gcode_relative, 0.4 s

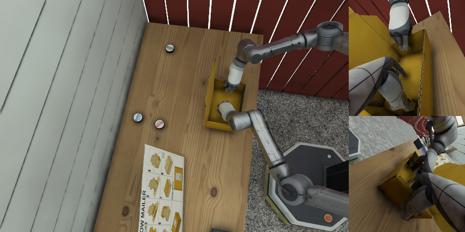R 656 -326 38, 33 0 -94, 3 100 1, 6, tips 17 34 122, 20 58 120, 6 55 72, -11 47 59. L 644 -177 17, 1 0 -100, -55 84 0, 46, tips 12 -9 133, 16 -94 134, 7 -47 80, -11 -44 71. Base. Camera 718 327 1388, 13 -31 -94, -98 -18 -7

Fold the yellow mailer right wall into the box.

T1 G91 G1 X0.5 Y-0.4 Z18.3 A-1.6 B0.4 C0.2 S0.0
T1 M100 (thumb) 0.5 1.5 -1.0
T1 M100 (index) 0.5 -1.0 -1.0
T2 G91 G1 X0.7 Y-0.3 Z-0.7 A0.0 B0.0 C0.0 S30.9
T2 M100 (index) -0.1 1.2 0.4
